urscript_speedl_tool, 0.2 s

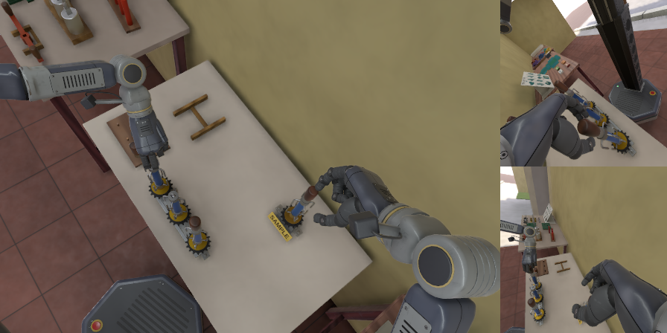R 175 555 174, -43 90 5, 12 0 99, 24, tips 15 20 124, 15 74 125, 7 43 74, -10 40 66, -22 39 60. L -178 889 393, -1 100 0, -37 0 93, 38, tips 15 -20 124, 23 -73 126, 7 -73 126, -10 -41 62, -22 -40 56. Base. Camera 1946, 9 92 38, 99 -10 0

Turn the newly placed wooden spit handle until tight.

speedl(in_tool([0.000, 0.000, 0.000, 0.00, 0.00, 0.00]), a=5) # right
rq_move(192) # right
set_thumb([0.000, 0.000, 0.000]) # right
set_index([0.000, 0.000, 0.000]) # right
set_middle([0.000, 0.000, 0.000]) # right
set_ring([0.000, 0.000, 0.000]) # right
set_little([0.000, 0.000, 0.000]) # right
speedl(in_tool([0.000, 0.000, 0.000, 0.02, 0.00, -2.06]), a=5) # left
rq_move(154) # left
set_thumb([0.000, 0.000, 0.000]) # left
set_index([0.000, 0.000, 0.000]) # left
set_middle([0.000, 0.000, 0.000]) # left
set_ring([0.000, 0.000, 0.000]) # left
set_little([-0.001, -0.001, 0.006]) # left
set_base([0.000, 0.000, 0.00])
